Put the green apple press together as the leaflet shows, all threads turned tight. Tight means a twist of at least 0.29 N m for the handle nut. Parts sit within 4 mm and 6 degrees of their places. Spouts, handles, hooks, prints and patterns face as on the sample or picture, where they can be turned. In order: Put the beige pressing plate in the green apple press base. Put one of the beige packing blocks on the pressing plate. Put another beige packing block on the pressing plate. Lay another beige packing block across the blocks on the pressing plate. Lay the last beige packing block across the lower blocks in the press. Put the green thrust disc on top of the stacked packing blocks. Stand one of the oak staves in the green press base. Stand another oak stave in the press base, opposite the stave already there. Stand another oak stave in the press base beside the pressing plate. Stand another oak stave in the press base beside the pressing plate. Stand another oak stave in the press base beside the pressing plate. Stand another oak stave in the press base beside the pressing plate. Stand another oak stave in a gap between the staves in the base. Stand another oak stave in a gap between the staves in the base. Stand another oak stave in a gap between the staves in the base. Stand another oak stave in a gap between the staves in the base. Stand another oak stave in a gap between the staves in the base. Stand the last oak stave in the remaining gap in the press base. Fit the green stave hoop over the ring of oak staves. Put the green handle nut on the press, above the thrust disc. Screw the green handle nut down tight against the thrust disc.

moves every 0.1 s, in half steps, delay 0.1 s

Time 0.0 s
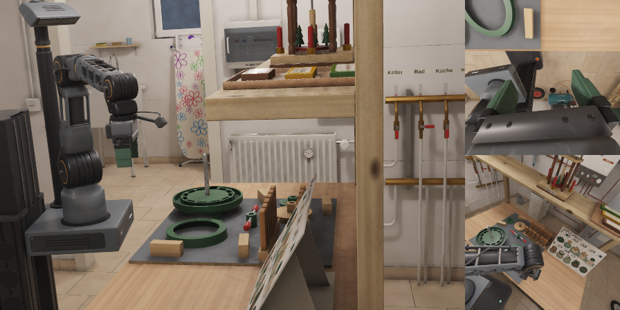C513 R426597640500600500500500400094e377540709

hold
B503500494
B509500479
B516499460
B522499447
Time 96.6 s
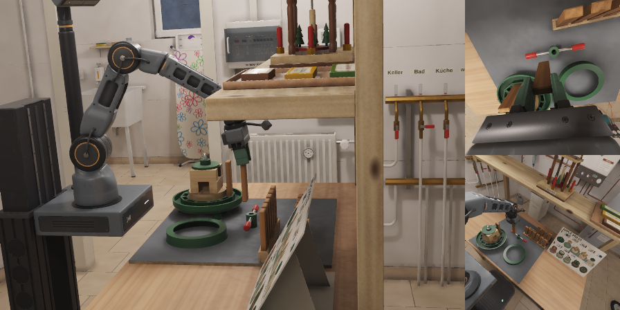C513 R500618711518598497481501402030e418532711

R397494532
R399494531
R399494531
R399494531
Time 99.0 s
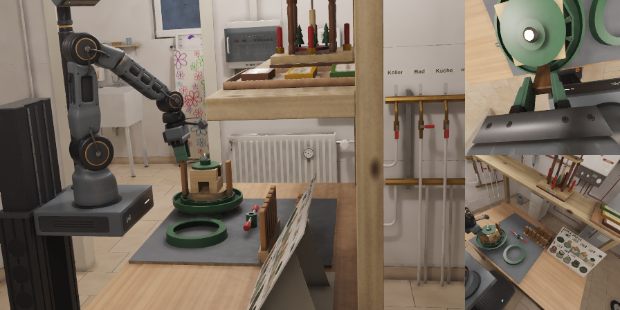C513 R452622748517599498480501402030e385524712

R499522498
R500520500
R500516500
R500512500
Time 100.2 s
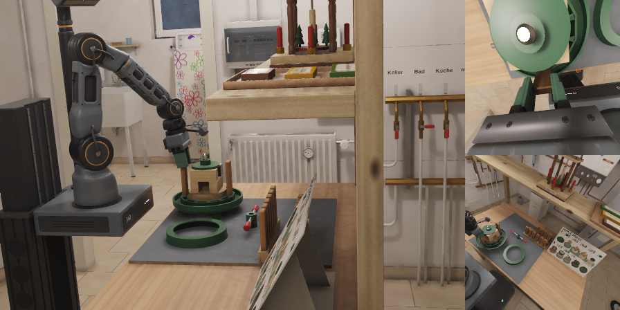C513 R451628748517598498481501402030e388525715

hold
hold
R499496498
R500484500
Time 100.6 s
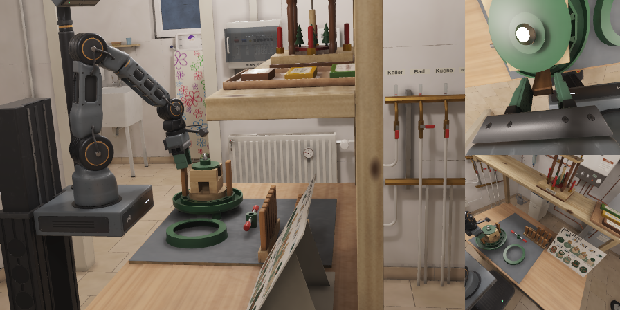C513 R451628748517599497481501402040e389525715

R500468500
R503446497
R510430492
R523434479
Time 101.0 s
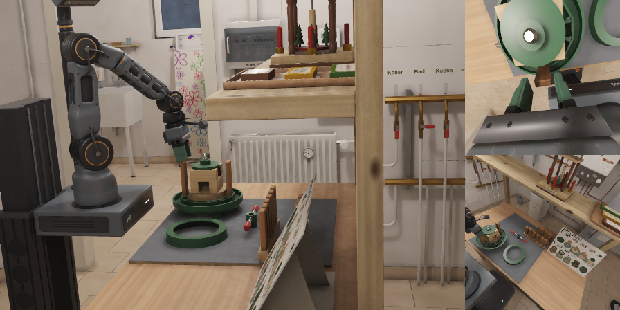C513 R452620747517598498481501402040e385524712

R538452463501500502494
R557480444
R572502433
R578514426
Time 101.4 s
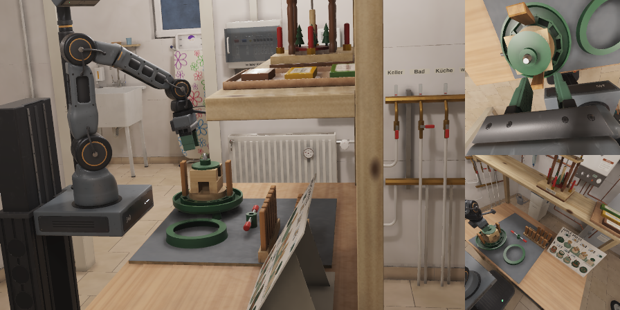C513 R461611738516599498481501402040e382524711

R578518426497500499500
R576518425
R578518424
R578518424
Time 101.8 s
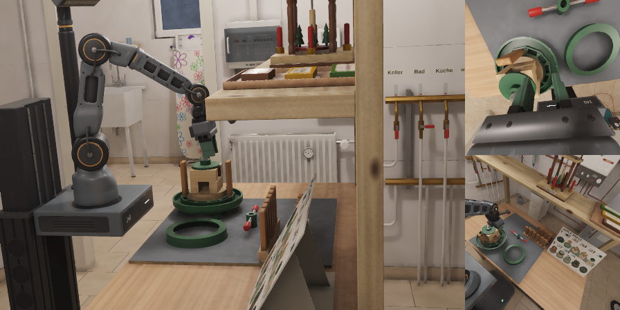C513 R478615723516599498481501402034e395525713

R576518427
R578518424
R578518424
R578518426
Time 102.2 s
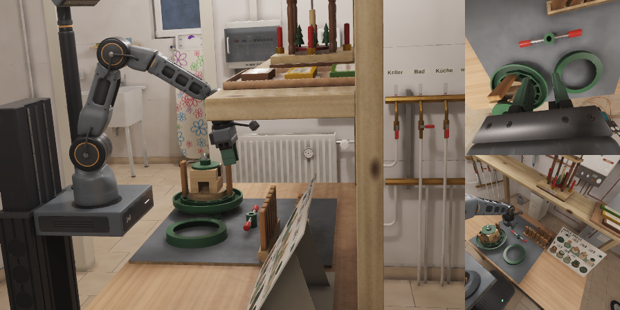C513 R495618707516599497481501402034e410529711

R578518426
R578518426
R576518427
R578518426
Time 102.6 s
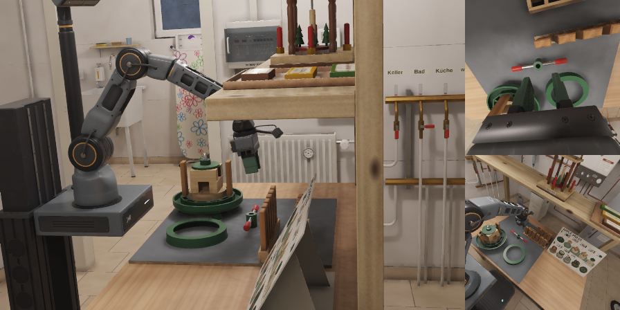C513 R511621692516599497481500402034e425537705

R578518426
R578518426
R576518427
R575518430
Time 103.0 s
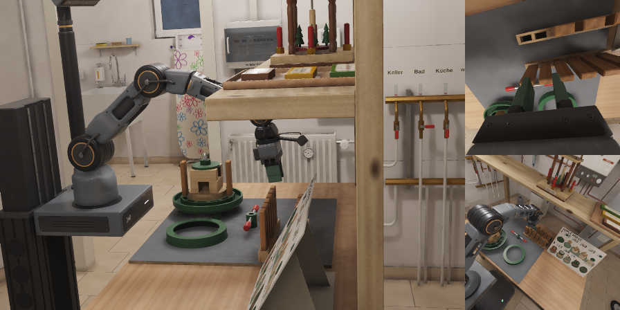C513 R528624676516599497481500402034e439549697

R571518435
R554516449497500499500
R536510469
R516504486
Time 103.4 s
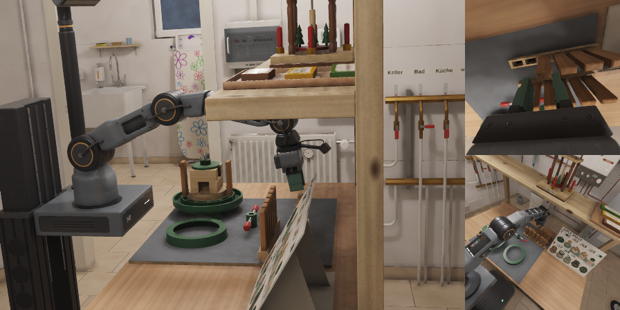C513 R541628664516599497481500402034e451569690

hold
hold
hold
R503508503
R505514502501500497500
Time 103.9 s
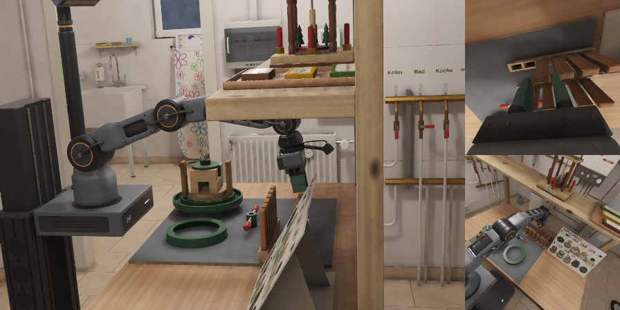C513 R542628663517599496481500402034e453574689

R503520503
R500520500
R500522500
R500522500
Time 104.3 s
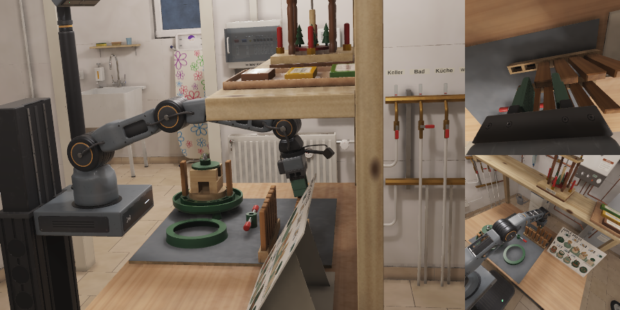C513 R543631663518598497481500402034e453575689

R500520500
R500514500
R500508500
hold
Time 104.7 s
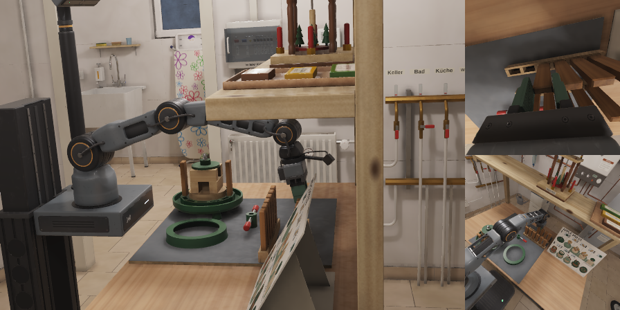C513 R543636663518598497481500402034e454576689

hold
R500500500500500500486
hold
hold
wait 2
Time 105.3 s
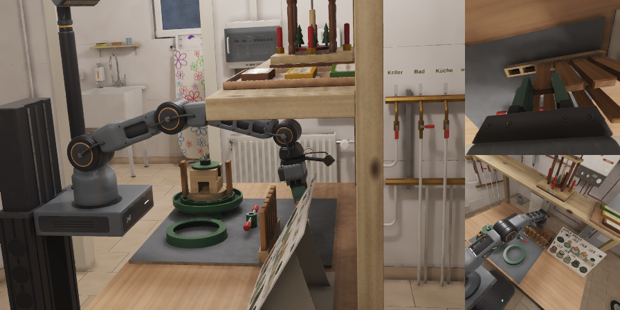C513 R543636663518598497481500402034e454576689

hold
R500490500
R500476500
R500458500
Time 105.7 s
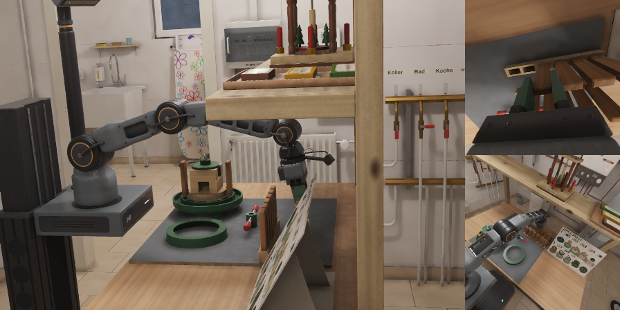C513 R543635663518598497481500402030e454576689

R499444503500498500500
R497446516500492500500
R497462539500486500500
R496478567500482500500
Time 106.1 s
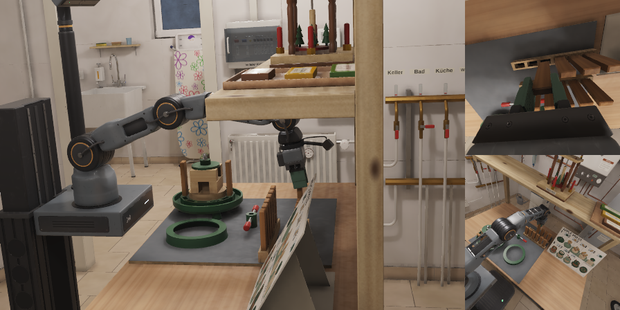C513 R542624665518598497485500401030e453572690

R494486591500480500500
R490488605500476500500
R485488609501474502500
R473488598501474502500
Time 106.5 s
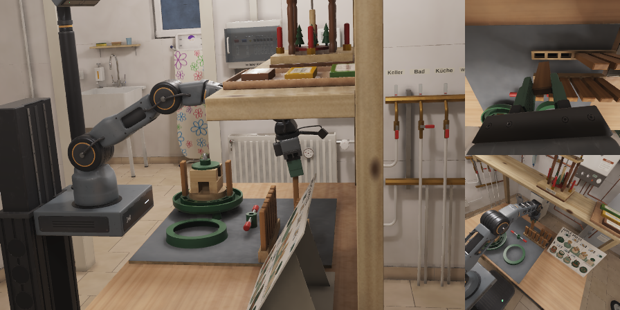C513 R540621685518598500501500400030e449562698

R452488582500474500500
R427488563502474499500
R407490543502474499500
R395490528500474500500
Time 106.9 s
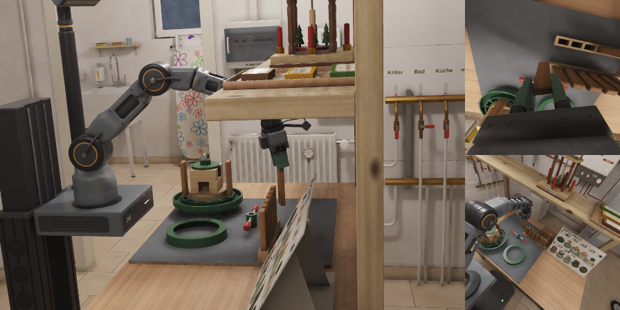C513 R528619701518598504520500402030e441549706

R391490523501476502500
R393490520501476502500
R393492520501476502500
R391492521501474502500
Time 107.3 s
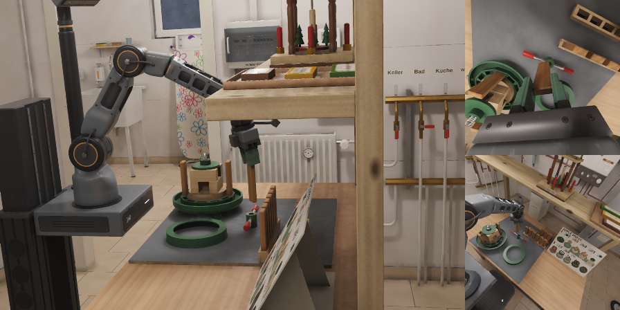C513 R505618706518598507538500407030e423535708

R393492522498476501500
R395492521498476501500
R393490522501476502500
R396492530501474502500
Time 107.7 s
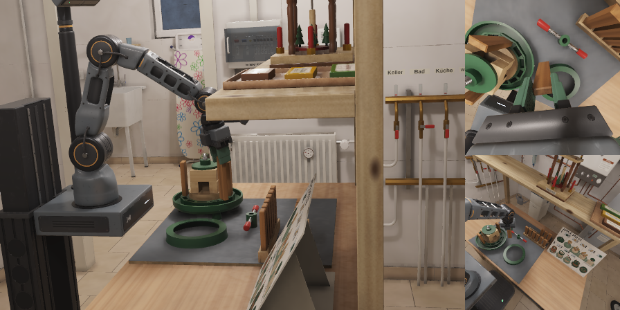C513 R482616711516598509554499416030e403527710

R402498542501472502500
R417504559501474502500
R435510575501476502500
R458512574501480502500
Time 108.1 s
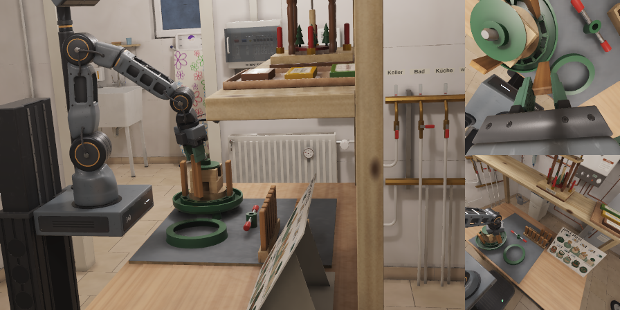C513 R463616721514598512569499427030e385524712

R477510555501486502500
R490506531502492499500
R496502512502496499500
hold
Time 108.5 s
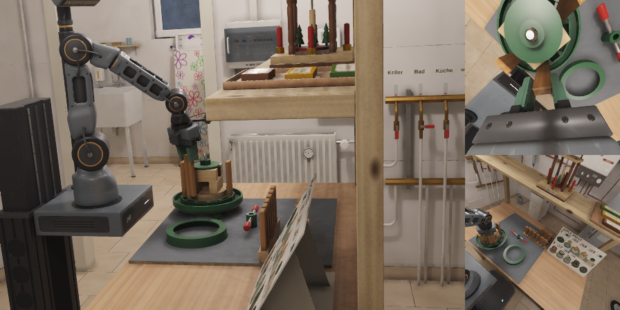C513 R458618731513598514575499434030e381524711

hold
hold
hold
R500506500
R500514500499500503500
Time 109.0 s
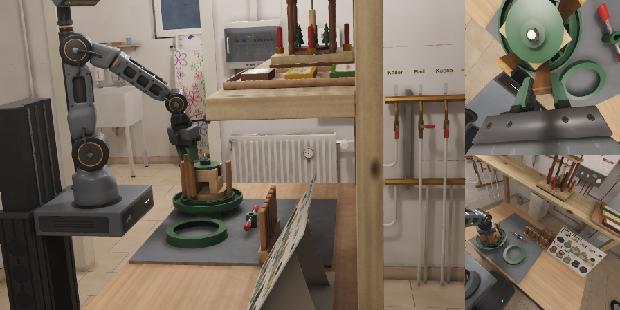C513 R458618731513598514575500434030e381524711

R500520500
R500520500
R500520500
R500520500
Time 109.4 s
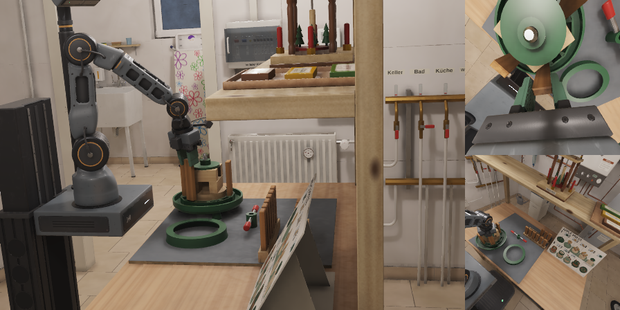C513 R458623731511598513575500434030e384524712

R500520500
R500520500
R500518500
R500514500
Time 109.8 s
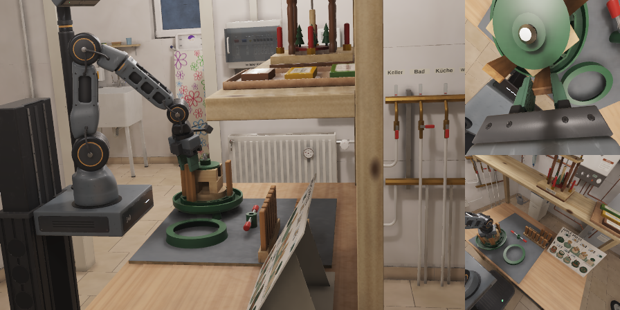C513 R458627731511598513575500434030e388524712

hold
hold
R500504500500500500510
hold
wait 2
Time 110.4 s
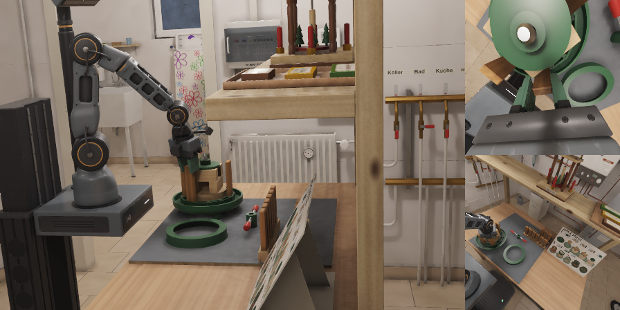C513 R458628731512598513575500434030e389524712

hold
hold
R500496500
R500484500
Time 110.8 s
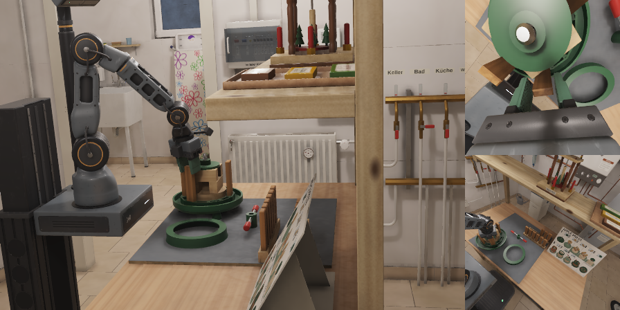C513 R458628731511598513575500434040e389525713

R502468499
R503452497500504500500
R509444490500512500500
R526456476501518497500
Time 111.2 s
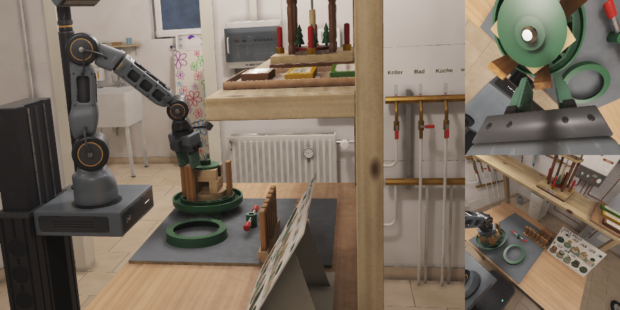C513 R458622731512598513575500434040e385524712

R543476460501520497494
R561496443500524500500
R571508431500526500500
R576512425499526498500
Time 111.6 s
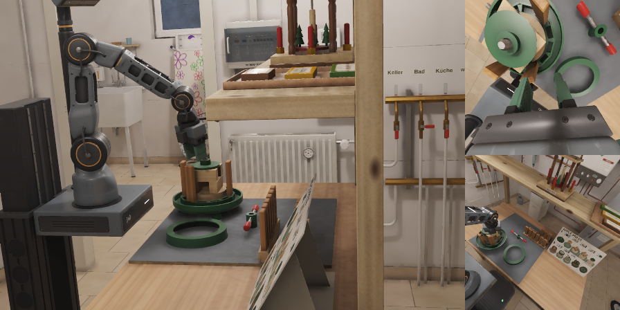C513 R466616723514598512564500423040e387524712

R578512424499526496500
R578514424499528496500
R578514424501528496500
R579514422501526496500
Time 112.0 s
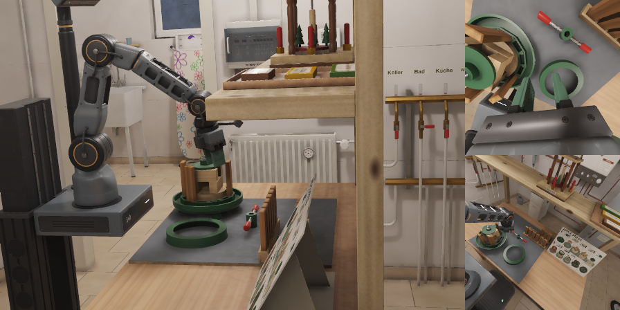C513 R483618707518598509548499412034e402527710

R579512422499526496500
R578512424499528498500
R578512424499528498500
R578514424499528496500
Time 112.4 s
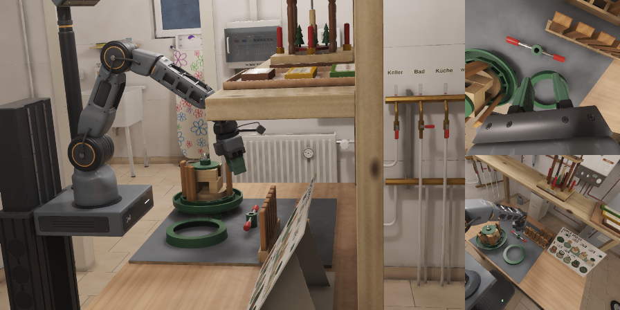C513 R500621691521598506529499404034e417532704

R578514424499528496500
R578514426501526496500
R578512426501526496500
R578512424499528498500
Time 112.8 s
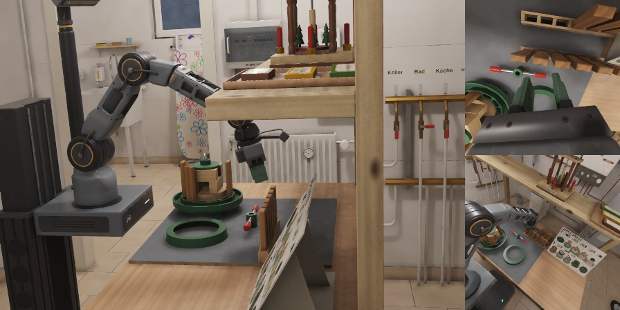C513 R516623675523597502510499400034e431542696

R578512424499528498500
R574514428499526496500
R568512434499524496500
R551508451499518498500
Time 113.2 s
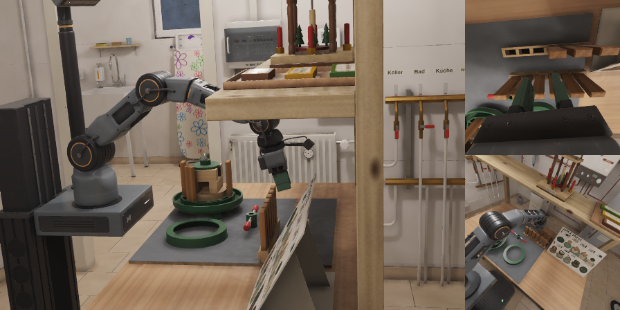C513 R532626659524597497490500400034e443557689

R534506469499510498500
R516502486499504498500
R505502496499502498500
hold
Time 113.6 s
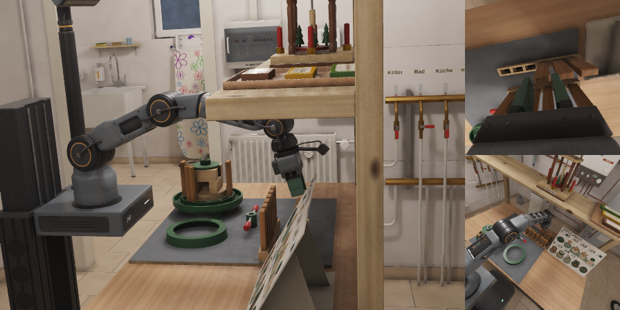C513 R540627652525597495481500402034e449570685

R501500502
hold
hold
R503506501
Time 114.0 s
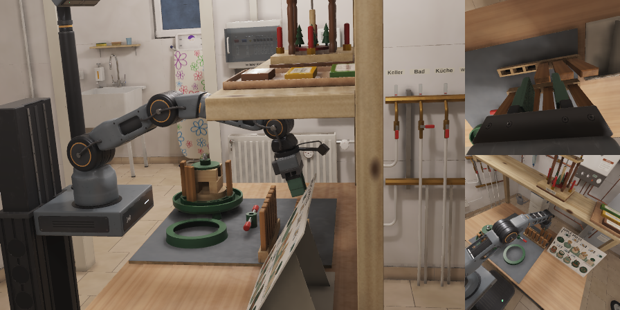C513 R540627652525597495481500402034e449569685

R503516503502500499500
R503522503
R501524502
R500522500
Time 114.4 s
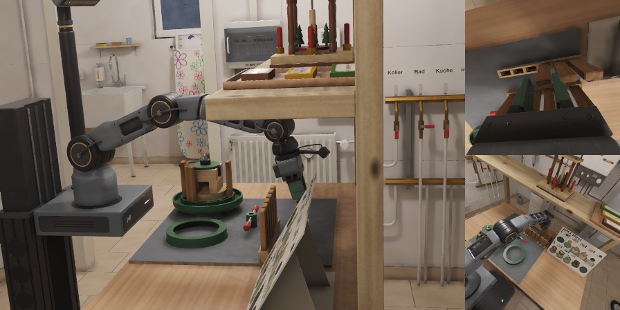C513 R541630652526597495481500402034e450570685

R500522500
R500520500
R500516500
R500510500
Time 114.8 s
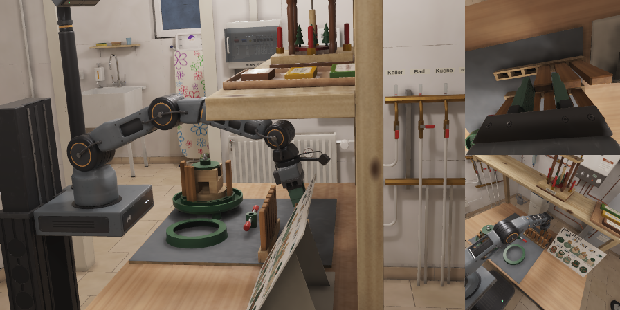C513 R541635652526597495481500402034e450572684

hold
hold
R500500500500500500486
hold
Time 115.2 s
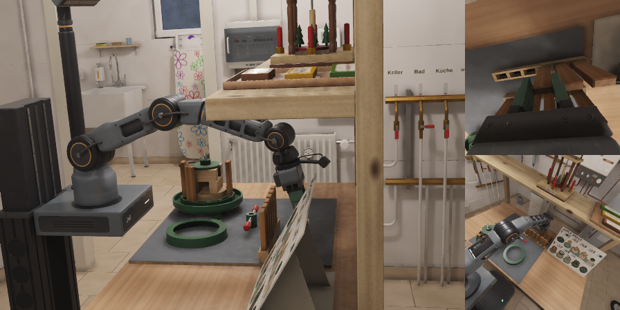C513 R541636652526597495481500402034e451572684

hold
hold
R500496500
R500482500
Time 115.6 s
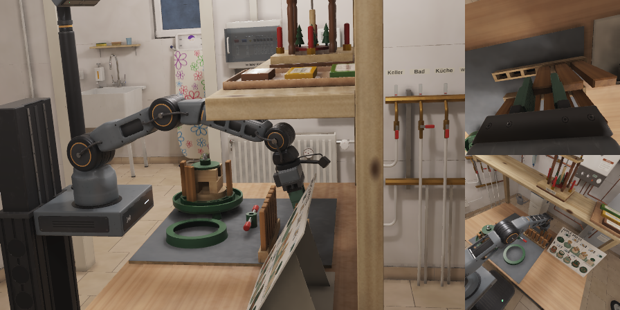C513 R541636652526597495481500402030e451572684

R500464500
R499448503500502500500
R499440509500504500500
R498454532500508500500
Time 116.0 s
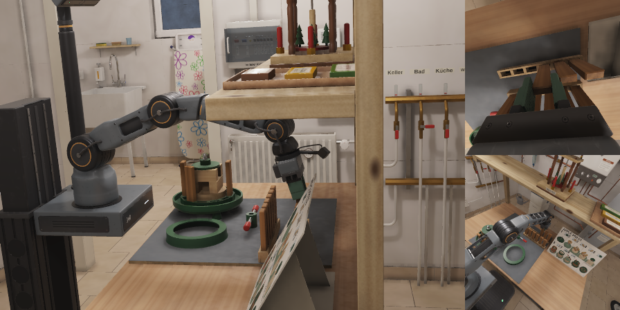C513 R541628653526597495480500402030e450570685

R499474559500512500500
R499486587500516500500
R498488604500520500500
R496490611500520500500
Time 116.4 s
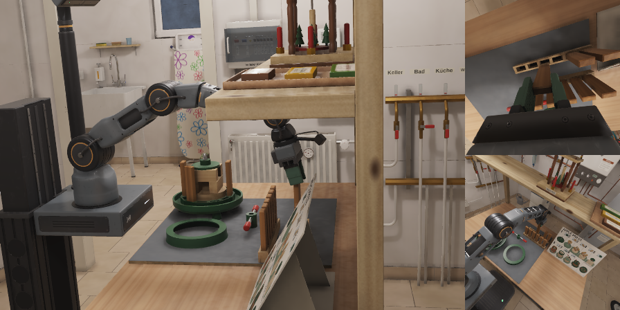C513 R540622667525597493470501405030e448562691

R494492612501520502500
R487492610501520502500
R477490612500522500500
R465490607500522500500
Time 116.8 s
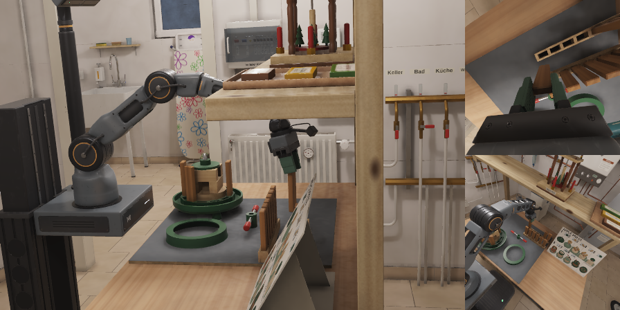C513 R538620691523597489456500410030e445555703

R456492604500520500500
R447492597500520500500
R439492593503520501500
R434492591503520501500
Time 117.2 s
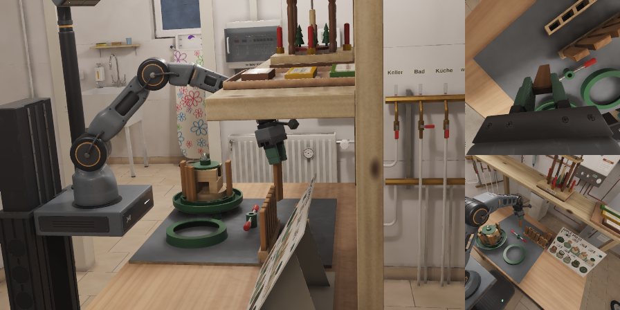C513 R528619712522596485443500418030e438546713

R431494589500520500500
R429494588500522500500
R429492588501522502500
R429492588501520502500
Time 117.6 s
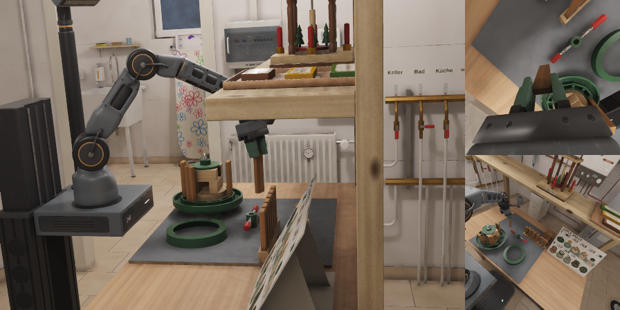C513 R512618731520596483431501428030e428539721

R431494589501520502500
R431494589501520502500
R431494589500520500500
R429494588500520500500
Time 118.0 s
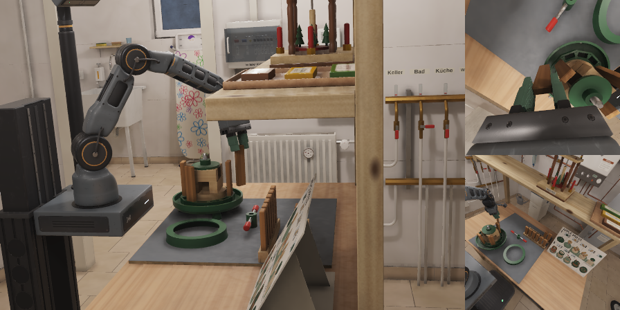C513 R497616750516597480421501439030e420535727

R426494587502522499500
R422496574503524501500
R415500555501524502500
R412506516500524500500
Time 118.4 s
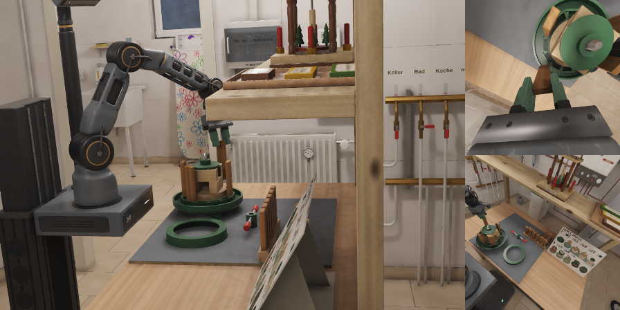C513 R481615767513597478412501453030e413533732

R414510483500524500500
R436510469501518502500
R463508473501510502500
R484506484
